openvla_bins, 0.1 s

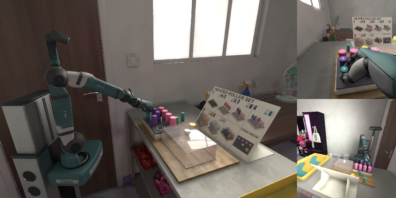R -5 79 1120, 8 52 85, 99 2 -11, 14, tips 15 27 124, 15 67 125, 7 45 62. Base. Camera 550, -2 -95 -32

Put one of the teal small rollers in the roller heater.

128 128 128 128 128 128 38 128 128 128 128 128 128 128 127 130 128 128 128
